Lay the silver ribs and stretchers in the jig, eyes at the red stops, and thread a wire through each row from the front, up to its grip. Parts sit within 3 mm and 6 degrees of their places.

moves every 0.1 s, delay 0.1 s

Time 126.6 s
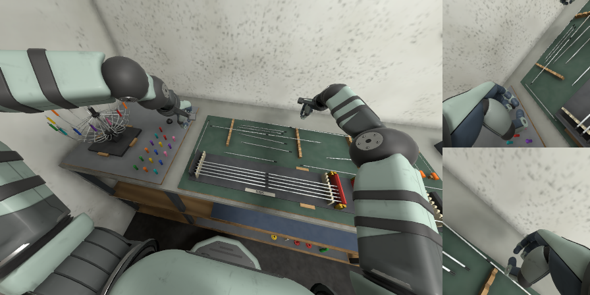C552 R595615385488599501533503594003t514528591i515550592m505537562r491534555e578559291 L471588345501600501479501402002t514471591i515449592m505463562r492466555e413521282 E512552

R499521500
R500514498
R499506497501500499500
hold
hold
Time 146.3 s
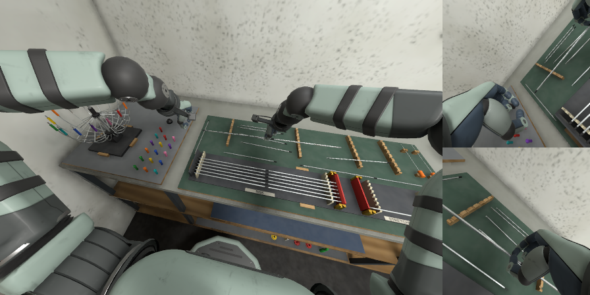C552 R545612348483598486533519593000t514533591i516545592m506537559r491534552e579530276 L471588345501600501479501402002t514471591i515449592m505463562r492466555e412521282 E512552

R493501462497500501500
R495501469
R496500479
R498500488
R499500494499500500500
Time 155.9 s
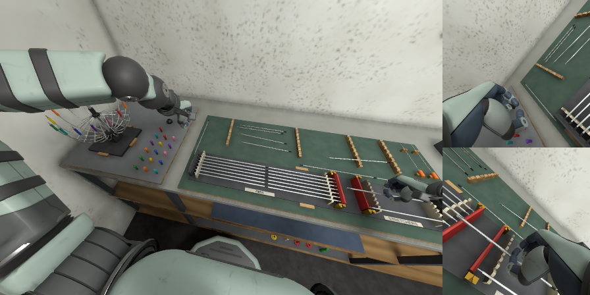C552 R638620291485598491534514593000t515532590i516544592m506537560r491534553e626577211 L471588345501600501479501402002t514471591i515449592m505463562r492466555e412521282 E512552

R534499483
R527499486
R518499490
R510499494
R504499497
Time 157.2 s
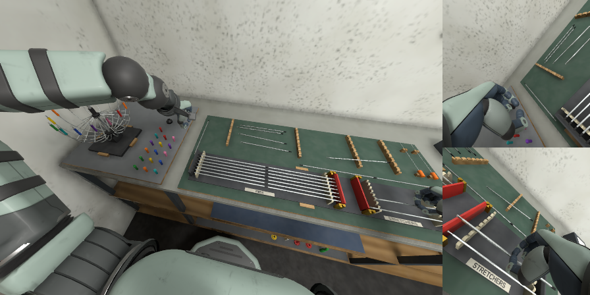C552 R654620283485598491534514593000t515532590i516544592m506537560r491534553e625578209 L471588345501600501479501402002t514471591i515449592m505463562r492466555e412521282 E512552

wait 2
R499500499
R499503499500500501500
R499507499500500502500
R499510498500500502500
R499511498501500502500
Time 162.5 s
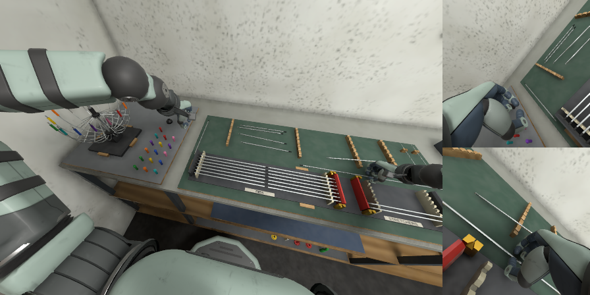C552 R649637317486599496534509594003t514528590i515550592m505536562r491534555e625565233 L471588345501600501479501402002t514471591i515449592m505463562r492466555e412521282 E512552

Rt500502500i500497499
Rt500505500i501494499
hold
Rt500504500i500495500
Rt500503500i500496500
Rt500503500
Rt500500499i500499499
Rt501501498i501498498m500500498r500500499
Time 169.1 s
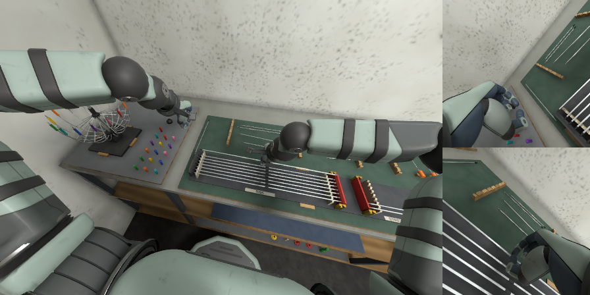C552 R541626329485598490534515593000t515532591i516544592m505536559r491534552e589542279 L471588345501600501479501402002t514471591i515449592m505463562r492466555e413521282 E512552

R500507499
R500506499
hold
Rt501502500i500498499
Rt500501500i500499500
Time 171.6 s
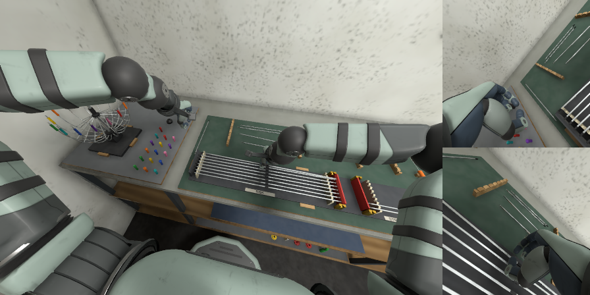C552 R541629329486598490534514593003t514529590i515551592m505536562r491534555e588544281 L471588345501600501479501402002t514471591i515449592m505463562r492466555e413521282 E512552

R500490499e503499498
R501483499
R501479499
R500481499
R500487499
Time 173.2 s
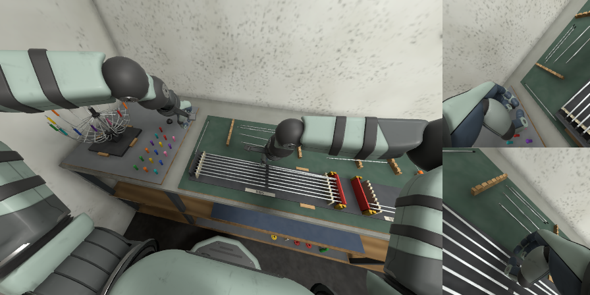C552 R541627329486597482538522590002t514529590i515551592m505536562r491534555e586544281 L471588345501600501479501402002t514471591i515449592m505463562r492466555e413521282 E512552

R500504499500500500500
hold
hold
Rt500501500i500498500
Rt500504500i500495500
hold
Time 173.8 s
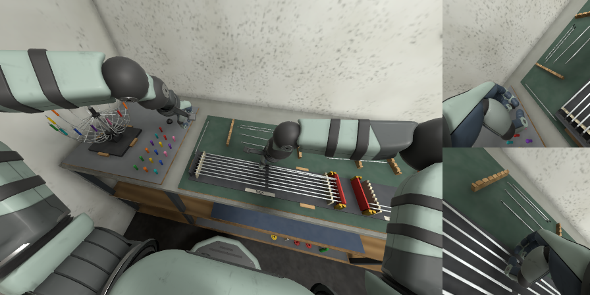C552 R541631329486597482538522590002t514529590i515551592m505536562r491534555e586545282 L471588345501600501479501402002t514471591i515449592m505463562r492466555e413521282 E512552

Ri500495500
Rt500503500i501495499
Rt500503500
Rt500503500
Rt500499500i500499500
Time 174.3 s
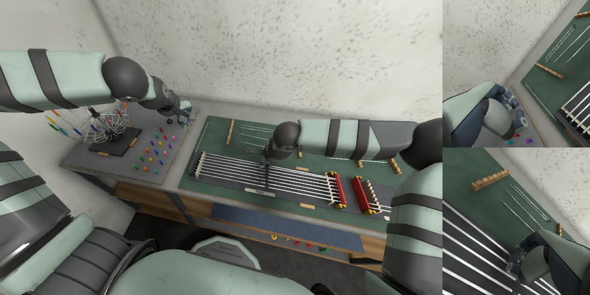C552 R541631329486597482538522590000t514534591i516544592m505536562r491534555e586545282 L471588345501600501479501402002t514471591i515449592m505463562r492466555e413521282 E512552

Rt500501499i500498499m500500499r500500499
Rm500500498r500500498
hold
hold
Rt501500500i500500499
Rt500497500i499504500m500500501r500500501
Rt500495500i499507500m500500502r500500502
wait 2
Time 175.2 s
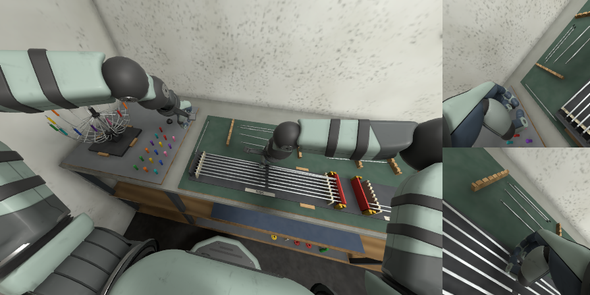C552 R541631329486597482538522590000t514531590i515548591m505536561r491534554e586545282 L471588345501600501479501402002t514471591i515449592m505463562r492466555e413521282 E512552

Rm500500501r500500501
hold
Rt500499501
R500500499
R500501499t500499501
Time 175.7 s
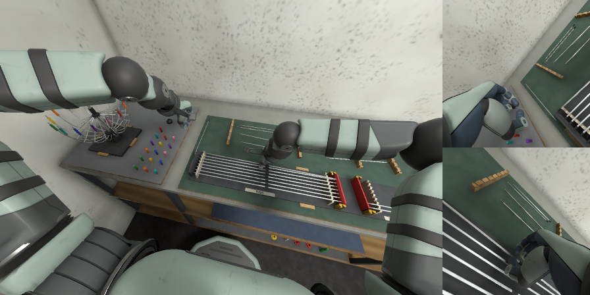C552 R541631329486597482538522590002t514529590i515550592m505536562r491534556e586545282 L471588345501600501479501402002t514471591i515449592m505463562r492466555e413521282 E512552

hold
hold
Rt500503500i500497500
Rt500504500i500495500
Rt500504500
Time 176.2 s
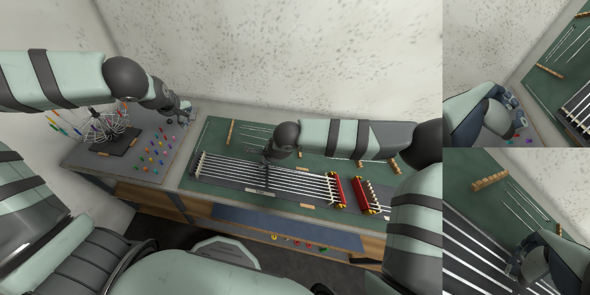C552 R541631329486597482538522590001t514529590i515550592m505536562r491534556e586545283 L471588345501600501479501402002t514471591i515449592m505463562r492466555e413521282 E512552

Rt500503501i501495500
Rt500503501i501495500
hold
Rt500499500i500499499
Rt500502499i500497498m500500499r500500499
Rm500500498r500500498
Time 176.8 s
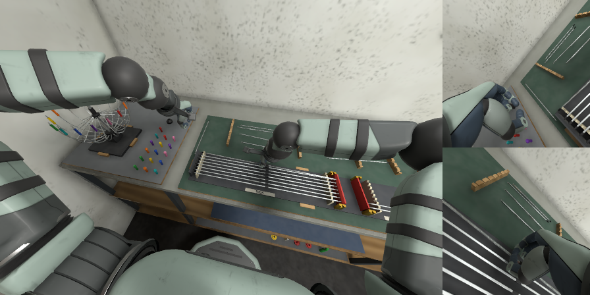C552 R541631329486597482538522590000t515534591i516544593m505536562r491534556e586545283 L471588345501600501479501402002t514471591i515449592m505463562r492466555e413521282 E512552

hold
Rm500500498r500500498
Rt500501499i500498499
Rt500498500i500502500m500500501r501500500
Rt500495500i499506500m500500502r500500502
Ri499507500
Rt500495501
Rt500495501m500500501r500500501
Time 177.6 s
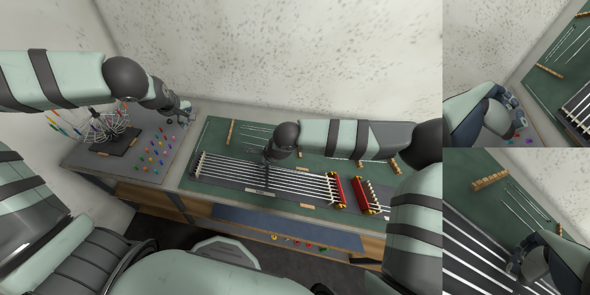C552 R541631329486597482538522590000t515532590i515548592m505536562r492534555e586545282 L471588345501600501479501402002t514471591i515449592m505463562r492466555e413521282 E512552

Rt500495501
hold
R500498498
R500494498t500496502
R500487499t500497502
R501479499t500500501
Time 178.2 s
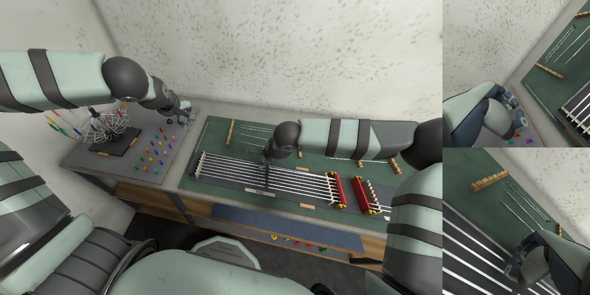C552 R541630329486597482538523590004t515527590i515550592m505536563r492534555e586544282 L471588345501600501479501402002t514471591i515449592m505463562r492466555e413521282 E512552

R501479499t500502500
R500484499t500503499e501496497
R500490500
hold
hold
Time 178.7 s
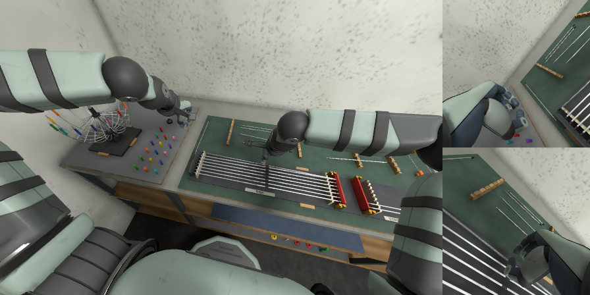C552 R541621329486597482538522590003t515528591i515550592m505536563r492534555e586540280 L471588345501600501479501402002t514471591i515449592m505463562r492466555e413521282 E512552

hold
R501502498
R501506498
R500511499500501501500
R500514499
R501513499501500501500
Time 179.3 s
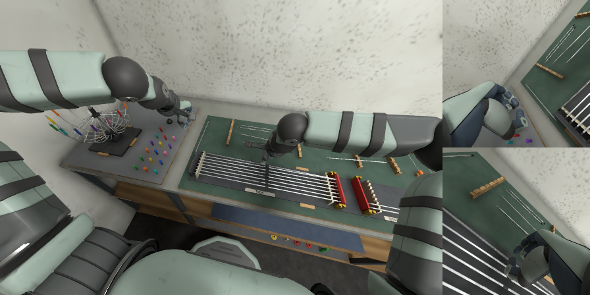C552 R541624329485597482539523589003t515528590i515550592m505536563r492534555e586542280 L471588345501600501479501402002t514471591i515449592m505463562r492466555e413521282 E512552

R500511498
R500509498
R500506499
hold
hold
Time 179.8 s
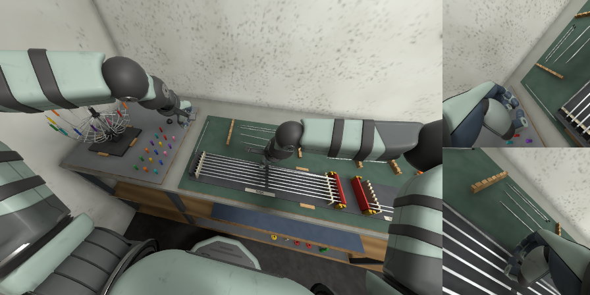C552 R541630329484597483539522589003t515528590i515550592m505536563r492534555e587545282 L471588345501600501479501402002t514471591i515449592m505463562r492466555e413521282 E512552

R501500499i500498500
Rt500504500i501495500
Ri501495500
R500499499t500504500i501495500
Rt500504500i501495499
hold
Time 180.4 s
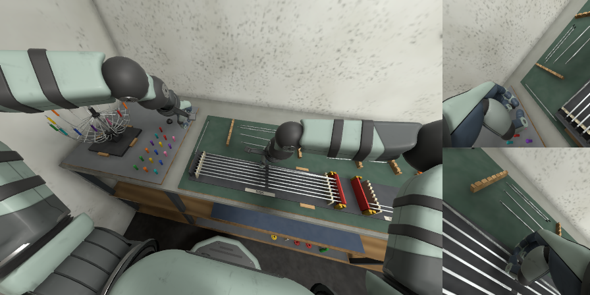C552 R542630329484597482539522589000t515531590i516546592m505536563r492534555e587545282 L471588345501600501479501402002t514471591i515449592m505463562r492466555e413521282 E512552

Rt500504500i500498499
Rt500500499
Rt500501499i500497499m500500498r500500499
Rr500500498
Rt500502499m500500497
Rr500500498
Rt500500499i500500499m500500499r500500499
Rt500497500i499505500m500500502r500500501
Rt500496500i499508500r500500502
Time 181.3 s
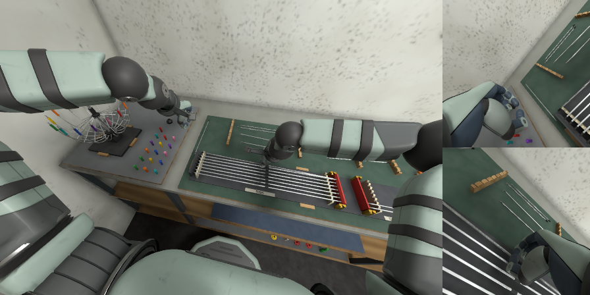C552 R542630329484597483539522589000t514533591i516543592m505536560r492534553e587545282 L471588345501600501479501402002t514471591i515449592m505463562r492466555e413521282 E512552

Rt500496500
Rm500500501
Rr500500501
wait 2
R500500499
R500501499
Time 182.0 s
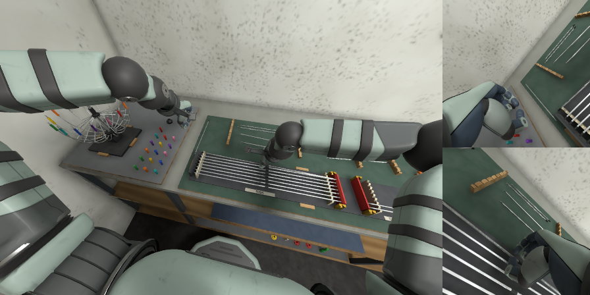C552 R542630329484597483539522589002t514529590i515550592m505536562r492534556e587545282 L471588345501600501479501402002t514471591i515449592m505463562r492466555e413521282 E512552

R500501499
hold
Rt500504501i500496500
Rt500505501i500495500
Ri500495500
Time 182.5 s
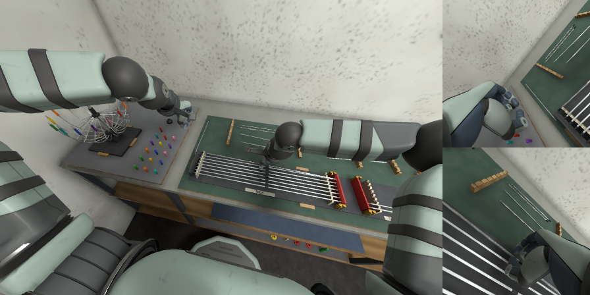C552 R541630329484597483539522589000t514530590i515549592m505536562r492534556e587545282 L471588345501600501479501402002t514471591i515449592m505463562r492466555e413521282 E512552

Rt501504500i501495500
Rt500504499
Rt500500499i500499499
Rt500502498i500497498m500500499r500500499
Rm500500498r500500498
Rr500500497
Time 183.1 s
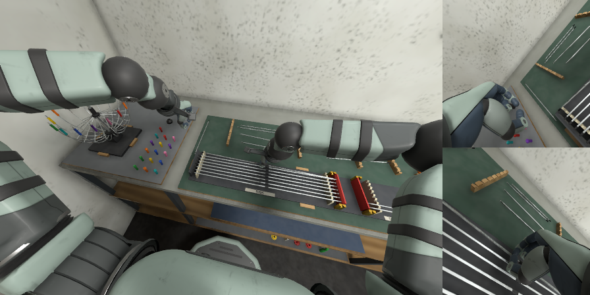C552 R541631329484597482539522589000t514534590i516544592m506536562r492534555e587545282 L471588345501600501479501402002t514471591i515449592m505463562r492466555e413521282 E512552

Rt500501499i500499499r500500498
Rt500498500i500502500m500500501r500500501
Rt500495500i499506500m500500502
Ri499506500r500500502
hold
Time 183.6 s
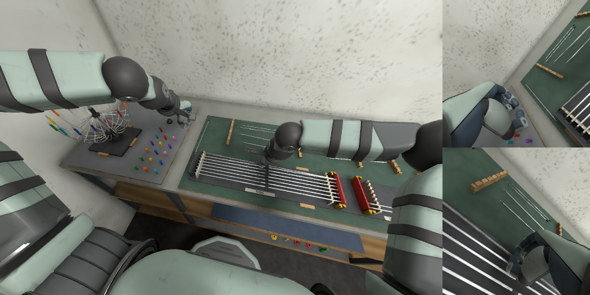C552 R541631329484597482539522589000t514532590i516547591m506536562r492534554e587545282 L471588345501600501479501402002t514471591i515449592m505463562r492466555e413521282 E512552

Rt500498500r500500501
R500497499
R500493499
R501487499t500499501
R501480499
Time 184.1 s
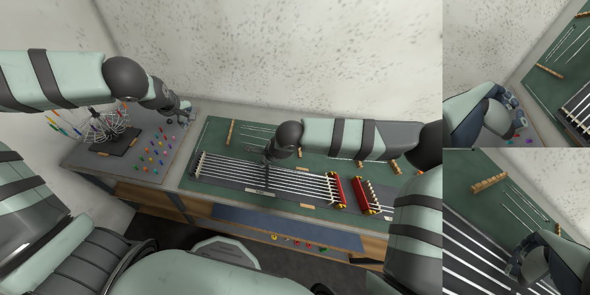C552 R541629329484597482539522589002t514529590i515550591m506536562r492534556e587544282 L471588345501600501479501402002t514471591i515449592m505463562r492466555e413521282 E512552

R500479499
R500484499
R500491499
R501496499
hold
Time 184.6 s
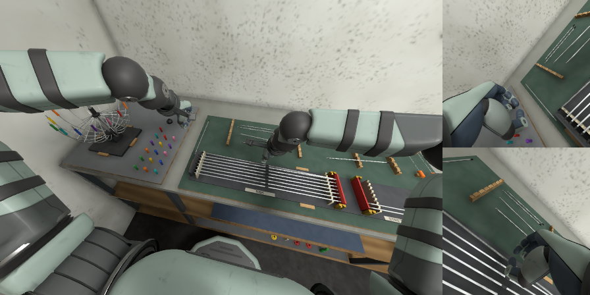C552 R541621329484597483539522589003t514528591i515550591m506536562r492534556e587540279 L471588345501600501479501402002t514471591i515449592m505463562r492466555e413521282 E512552

hold
hold
R500500499498500500500
R500501500497500500500
R501503502494501501500
R501504503490501502500
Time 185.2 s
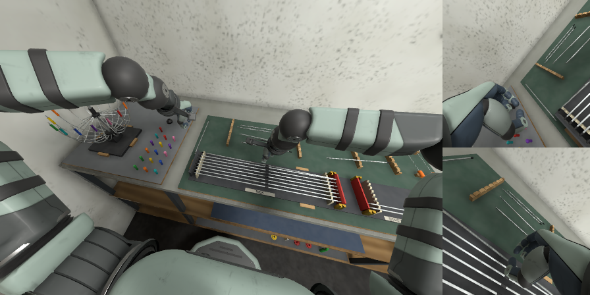C552 R542621329484597480539525589003t514528591i515550591m506536562r492534556e587540279 L471588345501600501479501402002t514471591i515449592m505463562r492466555e413521282 E512552

R502506503487501502500
R502507503486501502500e486503509
R502506504485501502500e483503510
R502505504485501502500
R501506503487501503500
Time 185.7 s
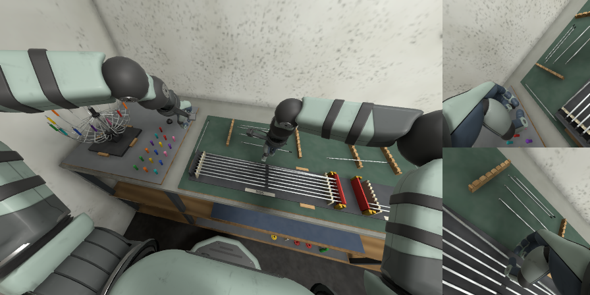C552 R542624330479588458539547579003t514528591i515550591m506536562r492534556e581542283 L471588345501600501479501402002t514471591i515449592m505463562r492466555e413521282 E512552

R502505503490501502500
R502503502493500501500
R501502500496500501500
hold
hold
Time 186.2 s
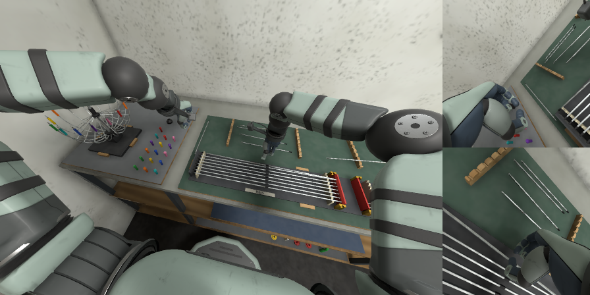C552 R542626331476579443537562569003t514528591i515550591m506536562r492534556e574545287 L471588345501600501479501402002t514471591i515449592m505463562r492466555e413521282 E512552

R500501497
R499503495
R499507494501500501500
R499510493
R499510494
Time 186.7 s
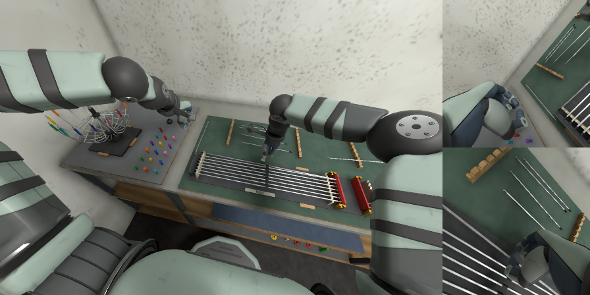C552 R542627330475579443537562569003t514528591i515550591m506536562r492534556e576546287 L471588345501600501479501402002t514471591i515449592m505463562r492466555e413521282 E512552

R500509497501500500500
R500507498
R500505499
R500503499
hold
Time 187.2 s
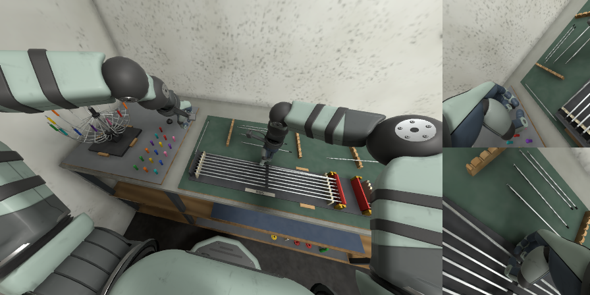C552 R542632329475579444537561570003t514528591i515550591m506536562r492534556e577548288 L471588345501600501479501402002t514471591i515449592m505463562r492466555e413521282 E512552

hold
Rt500502500i500499500
Rt500505500i500495501
Rt500505500
Rt500505500i500495500
Rt500500499i500499499
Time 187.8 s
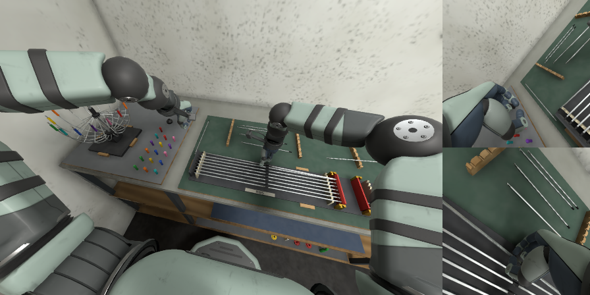C552 R541633329475579444537561570000t514531591i515547593m506536562r492534556e577548288 L471588345501600501479501402002t514471591i515449592m505463562r492466555e413521282 E512552

Rt500500498i500499498m500500499r500500499
Rm500500498r500500498
Rt501502499i501498499
Ri500498500m500500498r500500498
Rr500500498
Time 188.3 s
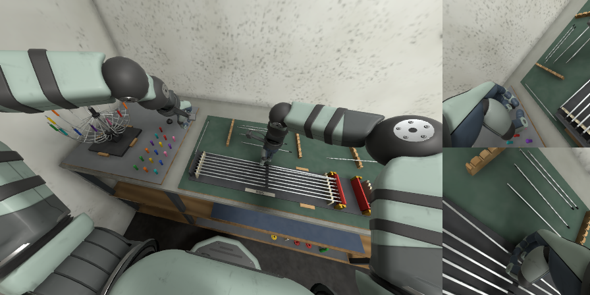C552 R542633329475579444537561570000t514532589i516545591m506536561r492534554e577548288 L471588345501600501479501402002t514471591i515449592m505463562r492466555e413521282 E512552

Rt500500501i499500500r500500499
Rt500498501i499504500m500500502r500500501
Rt500497501i499506500r500500503
Rt500497500
Rt500497500m499500501
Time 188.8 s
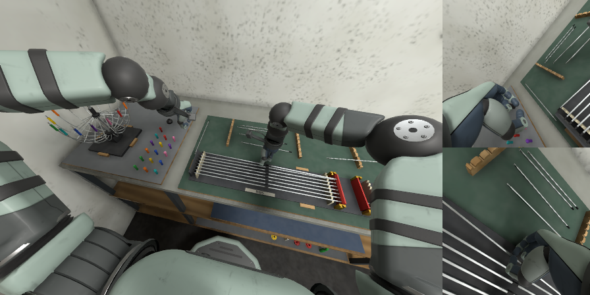C552 R542633329475579444537561570000t514531590i516546591m506536560r492534553e577548288 L471588345501600501479501402002t514471591i515449592m505463562r492466555e413521282 E512552

hold
R500500499t500499500
R501501499m500500501
hold
hold
